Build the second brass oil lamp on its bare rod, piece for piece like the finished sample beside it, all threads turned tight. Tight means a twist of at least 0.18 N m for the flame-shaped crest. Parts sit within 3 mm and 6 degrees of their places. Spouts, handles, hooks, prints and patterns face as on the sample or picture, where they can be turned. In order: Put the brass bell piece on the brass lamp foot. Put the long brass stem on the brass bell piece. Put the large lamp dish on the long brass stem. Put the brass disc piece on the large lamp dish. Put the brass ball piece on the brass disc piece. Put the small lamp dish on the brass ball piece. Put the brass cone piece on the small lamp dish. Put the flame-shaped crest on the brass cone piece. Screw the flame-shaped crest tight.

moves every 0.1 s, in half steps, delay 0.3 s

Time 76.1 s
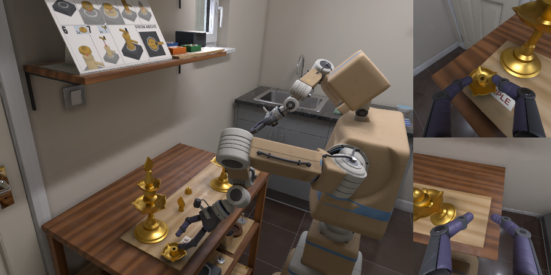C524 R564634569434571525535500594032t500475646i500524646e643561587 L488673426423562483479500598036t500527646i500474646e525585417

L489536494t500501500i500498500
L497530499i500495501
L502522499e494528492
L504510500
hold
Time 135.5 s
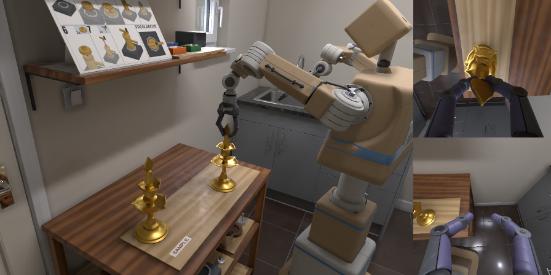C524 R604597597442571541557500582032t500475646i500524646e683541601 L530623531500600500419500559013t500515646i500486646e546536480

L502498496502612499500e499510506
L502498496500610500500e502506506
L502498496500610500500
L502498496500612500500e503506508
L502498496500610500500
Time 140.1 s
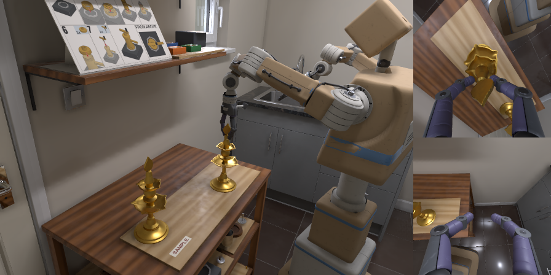C524 R604597597442571541557500582032t500475646i500524646e683541601 L530623532500600500548500412027t500522646i500478646e545539480

hold
hold
hold
L501498494
L501498492
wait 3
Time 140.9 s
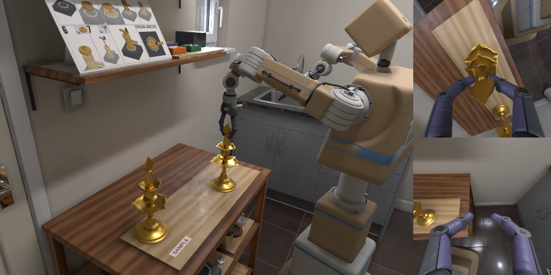C524 R604597597442571541557500582032t500475646i500524646e683541601 L530623532500600500554500416027t500522646i500478646e545540480

Lt500495500i500505500
L502498496500502500500
Lt500495500
L502498496500502500500t500495500i500505500
L502498496500502500500t500495500i500500501
Lt500499500i500501500
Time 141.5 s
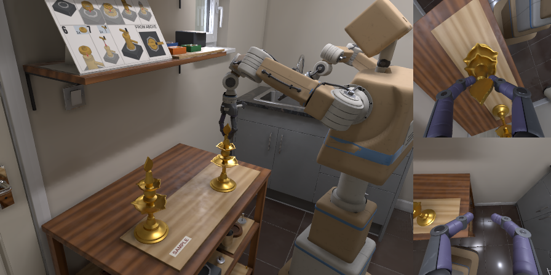C524 R604597597442571541557500582032t500475646i500524646e683541601 L530623531500600500553500415023t500520646i500480646e544540480

L502498496501502502500t500496498i500508497
L502498496501510502500t500491496i500516493
L502498496500546500500t500487494i500520491
L502498496499586498500t500488495
L502498496500608500500t500492497i500513495
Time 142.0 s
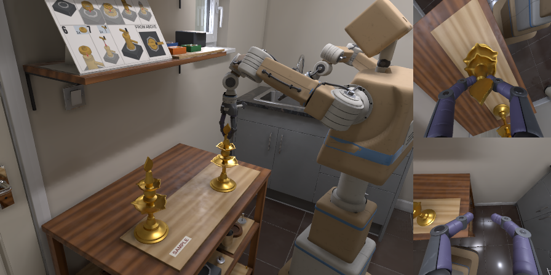C524 R604597597442571541557500582032t500475646i500524646e683541601 L530623531500600500552500414016t500515646i500483647e544539480

L502496496502612499500t500494498i500511497
L503496495500614500500t500492497i500513495
L503498495500614500500t500493498i500512496e506500508
L503498495500614500500t500492497i500514495
L503498495500616500500t500491496i500516494e502508506
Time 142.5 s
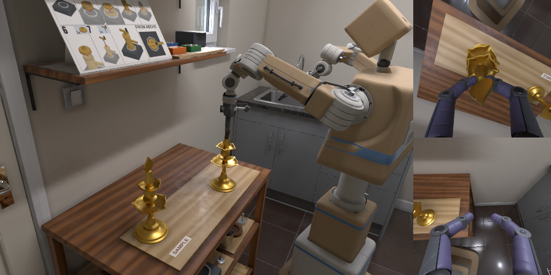C524 R604597597442571541557500582032t500475646i500524646e683541601 L530623531500600500485500401014t500514646i500484646e545537479

L503498495500616500500t500489496i500518493e502508506
L503498495500612500500t500488495i500519492e502512509
L503498495500614500500
L502498493500614500500e503506508
L502498493500614500500
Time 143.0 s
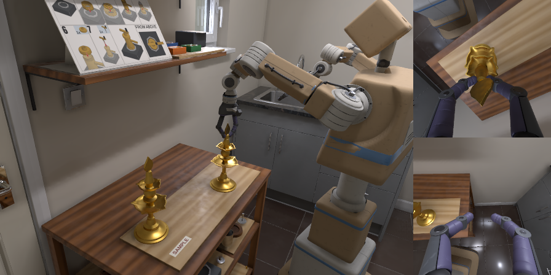C524 R604597598442571541557500582032t500475646i500524646e683541601 L530623531500600500408500460013t500514646i500485646e546536479

L502498493500612500500e502506506
L502498493498614501500e503508508
L501498492500614500500e501512507
L501498492500614500500
L501498492500614500500e502506506
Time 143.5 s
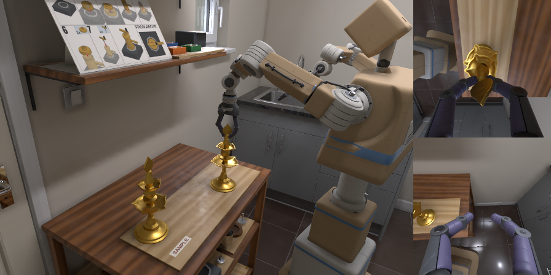C524 R604597598442571541557500582032t500475646i500524646e683541601 L530623532500600500417500556013t500515646i500485646e546535479

L499498493500614500500
L499500493500614500500e502508506
L501498494500616500500e502506503
L501498494500614500500e500510503
L501498494500616500500e502506506
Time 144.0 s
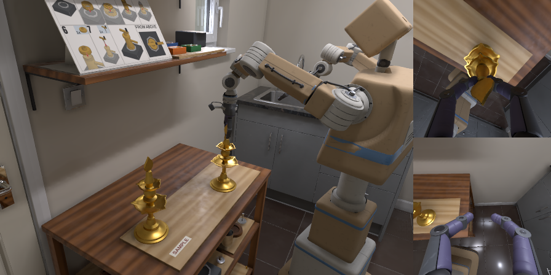C524 R604597598442571541557500582032t500475646i500524646e683541601 L530623531500600500502500600013t500515646i500486646e546536480

L501498494500612500500
L501498494500616500500t500488495i500515494
L501498494500608500500t500487494i500517493
L501498494500570500500
hold
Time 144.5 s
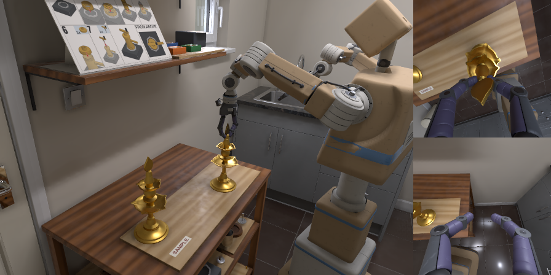C524 R604597597442571541557500582032t500475646i500524646e683541601 L530623531500600500580500561013t500515646i500486646e546535480

hold
hold
Lt500493498i500509497
L501498494502492499500t500499500i500501500
L500498497500454500500t500502500i500498500
L500498497500412500500t500504500i500496500
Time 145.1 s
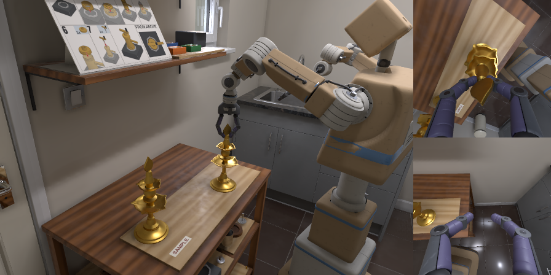C524 R604597598442571541557500582032t500475646i500524646e683541601 L530623531500600499600500503013t500515646i500485646e548533480

L500498497500390500500t500505499i500494499
L500498497500386500500t500505500i500494500
L502498496500382500500t500504499i500497500
L502498496500382500500
L502498496500386500500t500501500
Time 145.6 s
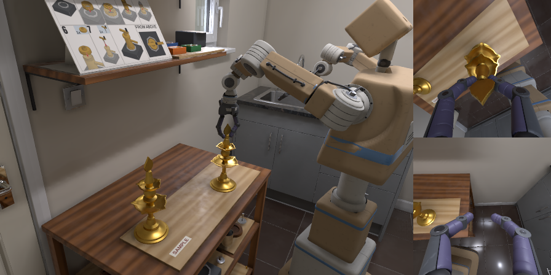C524 R604597597442571541557500582032t500475646i500524646e683541601 L530623531500600500586500550022t500520646i500482646e546535480

L502498496498384501500t500499500e503512508
L503498495498384501500e505504506
L503498495500386500500e505500506
L502498496500384500500e504502505
L502498496500386500500e505502506
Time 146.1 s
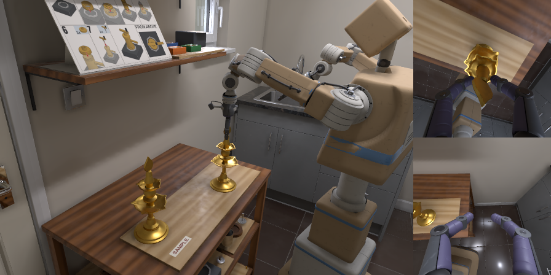C524 R604597597442571541557500582032t500475646i500524646e683541601 L530623531500600500502500600028t500523646i500478646e544540480

L502498496500382500500e503506508
L502498496500382500500e503506508
L502498496500384500500e505500506
L502498496500384500500
L502496496500384500500e504502505
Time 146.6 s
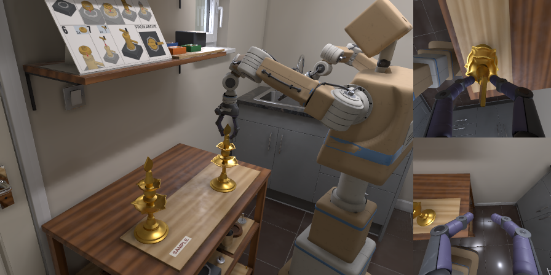C524 R604597597442571541557500582032t500475646i500524646e683541601 L530623531500600500416500555028t500523646i500478646e544540480

L502498496500384500500
L502498496500386500500e506500508
L502498496500384500500e506500508
L502496496500384500500e506500508
L502498496500384500500e503506508
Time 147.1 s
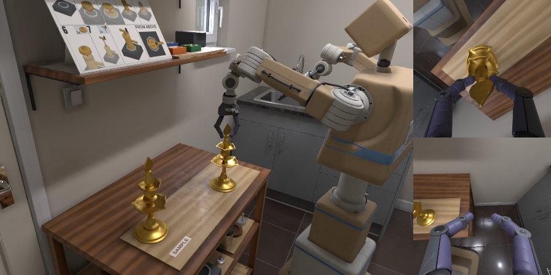C524 R604597597442571541557500582032t500475646i500524646e683541601 L530623531500600500406500467028t500523646i500478646e544540480

L502500496500382500500e505504506
L502498496500382500500e505502506
L502498496500384500500e504504505
L502496496500390500500e504502505
L502498496500428500500
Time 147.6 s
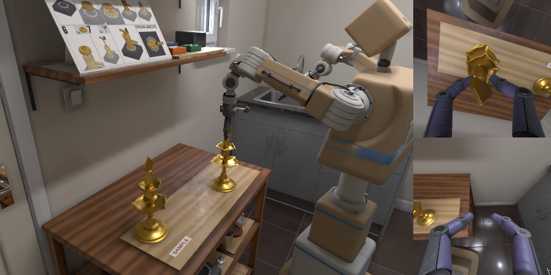C524 R604597597442571541557500582032t500475646i500524646e683541601 L530623531500600500488500401028t500523646i500478646e544540480

L502496496500470500500
hold
L502498496
Lt500496500i500504500
hold
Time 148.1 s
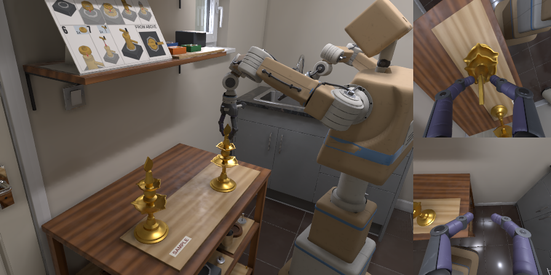C524 R604597597442571541557500582032t500475646i500524646e683541601 L530623531500600500556500417028t500523646i500478646e545539480

Li500504500
L502498496500502500500t500496500i500505500
Lt500496500
L502498496500502500500i500499500
L502498496500502500500t500501500i500502499
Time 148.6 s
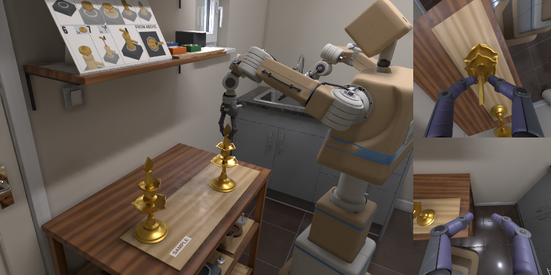C524 R604597597442571541557500582032t500475646i500524646e683541601 L530623531500600500556500417020t500519646i500482646e545540480

Lt500496499i500509497
L502498496501510502500t500491497i500517494
L502498496500546500500t500487495i500520492
L502498496500588500500
L503498495502610499500t500488495i500519492
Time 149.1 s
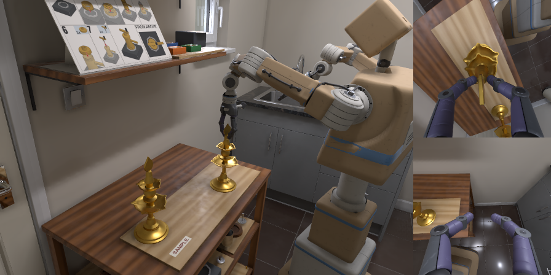C524 R604597597442571541557500582032t500475646i500524646e683541601 L530623531500600500555500416016t500516646i500484646e545539480

L503498495502614499500
L503498495500614500500e506500508
L503498495500614500500
L503498495500616500500e503506508
L503498495500616500500
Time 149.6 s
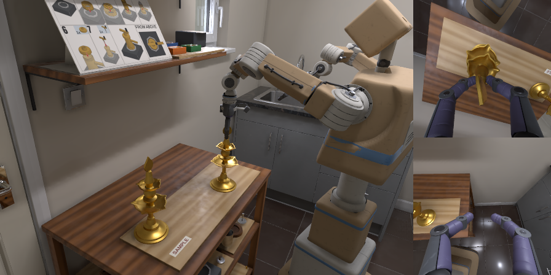C524 R604597597442571541557500582032t500475646i500524646e683541601 L530623531500600500477500403013t500514645i500485646e545536479

L503498495500616500500e503506508
L503498495500614500500e502508506
L502498493500614500500e503510510
L502498493500614500500
L502498493500616500500e505502506
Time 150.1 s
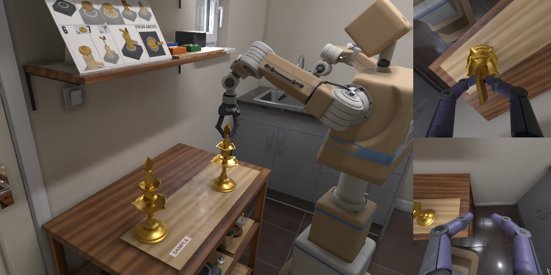C524 R604597597442571541557500582032t500475646i500524646e683541601 L530623532500600500405500469013t500515645i500485646e546536480

L501498494500616500500e503508508
L501498494500616500500e501512507
L501498494501616502500
L501498494501616502500e502506506
L501498494500616500500
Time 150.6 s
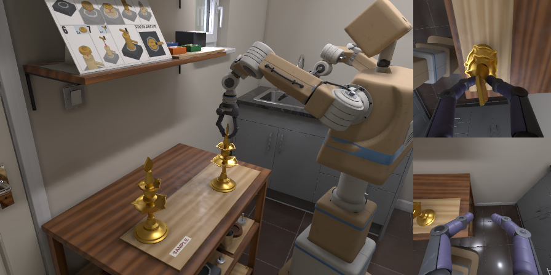C524 R604597597442571541557500582032t500475646i500524646e683541601 L530623531501600500423500563013t500515645i500486646e546536480

L501498494500618500500e503508508
L502498496500618500500e502508506
L501498494500616500500e501508504
L501498494500616500500
L502498496500618500500e505502506
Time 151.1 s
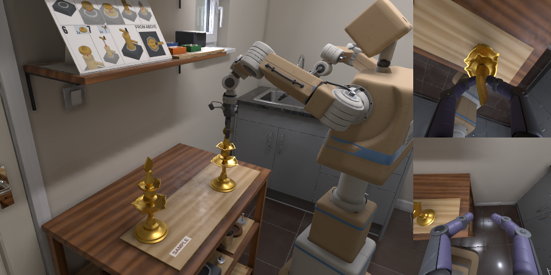C524 R604597598442571541557500582032t500475646i500524646e683541601 L530623531500600500514500599013t500515646i500486646e546536480

L502498496500614500500
L502498496502614499500
L502498496500610500500
L502498496500572500500
L502498496500528500500
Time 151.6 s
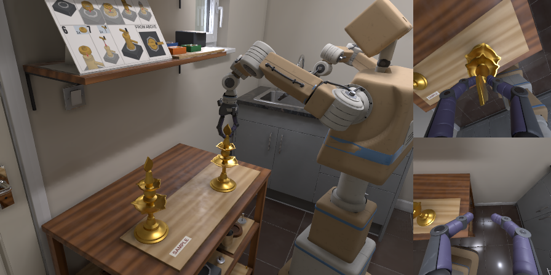C524 R604597597442571541557500582032t500475646i500524646e683541601 L530623531500600500591500541013t500515646i500486646e546536480

hold
hold
Lt500491496i500513495
L502498496500492500500t500497499i500505499
L502498496500454500500t500501500i500499500
L502498496500412500500t500503500i500497500
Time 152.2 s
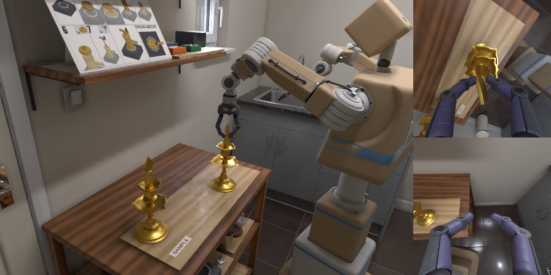C524 R604597597442571541557500582032t500475646i500524646e683541601 L530623531500600500600500500013t500515646i500486646e548533480

L502500496500388500500t500505500i500496500
L502500496500382500500
L502498496500384500500t500502500i500497500
L502496496500382500500t500501500
L502498496500382500500t500501500i500498500
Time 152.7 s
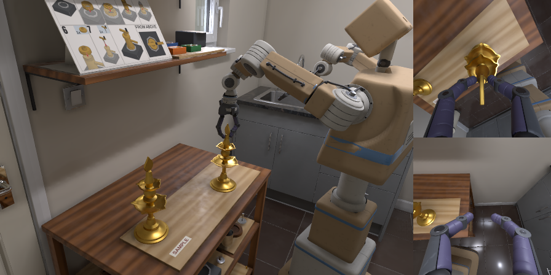C524 R604597597442571541557500582032t500475646i500524646e683541601 L530623531500600500587500549020t500519646i500482646e546536480

L502498496500382500500e502508506
L502498496498380501500i500499500
L502496496498384501500e506502508
L502498496500386500500e504502505
L502498496501382502500e504500505
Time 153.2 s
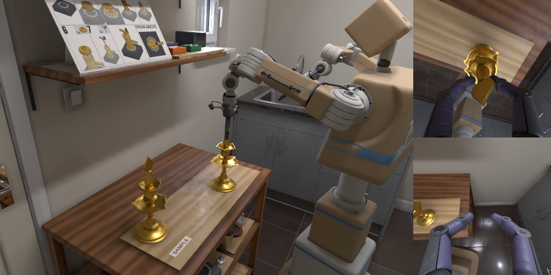C524 R604597597442571541557500582032t500475646i500524646e683541601 L530624531501600500502500600026t500521646i500479647e544540480

L502498496500382500500e504504505
L502496496500382500500e505506509
L502498496500382500500e504502505
L502500496500384500500
L502498496500382500500e505502506
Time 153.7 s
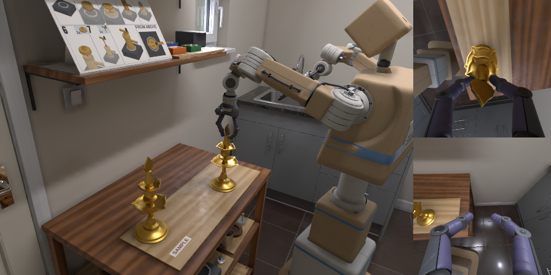C524 R604597597442571541557500582032t500475646i500524646e683541601 L530623531500600500416500555026t500522646i500479647e544540480

L502498496500384500500
L502496496500384500500e505500506
L502498496500384500500e505502506
L502498496500382500500e505502506
L502498496500382500500e504504505
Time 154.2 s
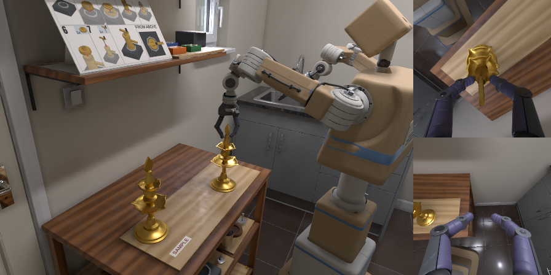C524 R604597597442571541557500582032t500475646i500524646e683541601 L530623531500600500410500456026t500522646i500479647e544540480

L502498496500384500500e504502505
L502498496500382500500e505502506
L502498496500384500500e504502505
L502498496500392500500
L502496496500428500500
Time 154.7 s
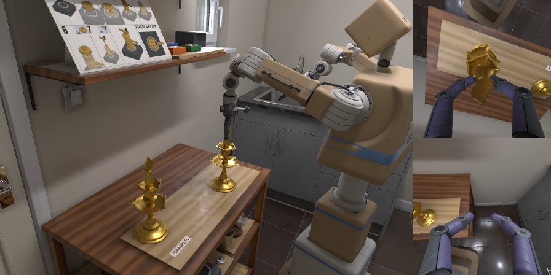C524 R604597597442571541557500582032t500475646i500524646e683541601 L530623531500600500492500400026t500522646i500479647e544540480

hold
hold
hold
Lt500496500i500505500
hold
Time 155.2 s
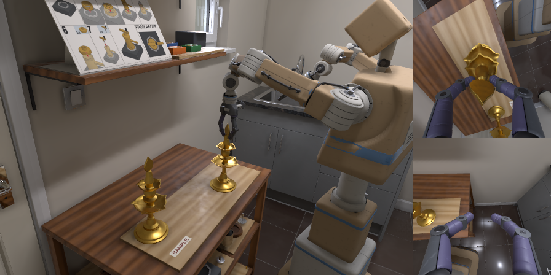C524 R604597597442571541557500582032t500475646i500524646e683541601 L530623531500600500560500420026t500522646i500479647e544541480

Lt500496500i500505500
L502498496500502500500t500501500i500505500
Lt500499500i500501500
L502498496500504500500t500494498i500507497
Lt500488496i500514494
L502498496501510502500t500486495i500519492
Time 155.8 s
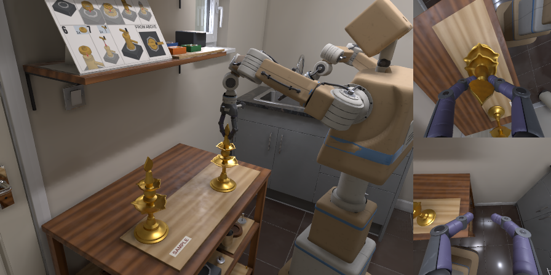C524 R604597597442571541557500582032t500475646i500524646e683541601 L530623531500600500560500420020t500519646i500483647e544541480

L502498496500546500500e507488499
L502496496500588500500
L502496496500614500500
L502496496499620498500
L502496496499618498500e509498508
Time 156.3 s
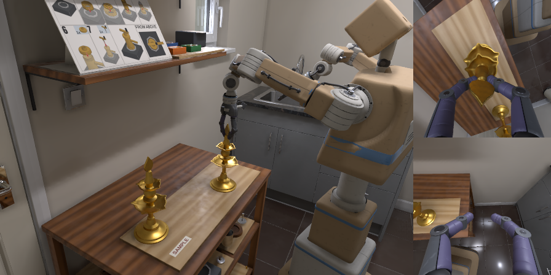C524 R604597597442571541557500582032t500475646i500524646e683541601 L530624531500600500549500413015t500517645i500485646e544540480

L502496496500620500500
L502498496500618500500e503506508
L502496496498618501500e506508511
L503498495498620501500
L503498495498620501500e507504509
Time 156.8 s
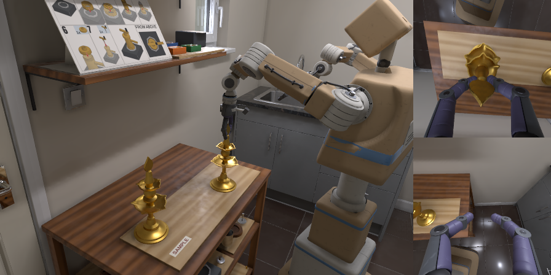C524 R604597597442571541557500582032t500475646i500524646e683541601 L530624531500600501451501413015t500516645i500485646e545536479

L503496495498618501500e505508509
L502496496500616500500
L502496496501618502500e505502506
L502496496501620502500e505504506
L503498495501618502500e502506506
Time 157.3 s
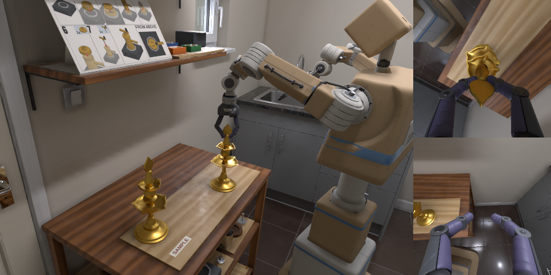C524 R604597598442571541557500582032t500475646i500524646e683541601 L530624531501600500400501498015t500516645i500485646e546537480

L502496496501618502500e503504508
L502496496501616502500
L502496496501620502500e504504505
L501496494501618502500e500508503
L501498494503618500500e498508504
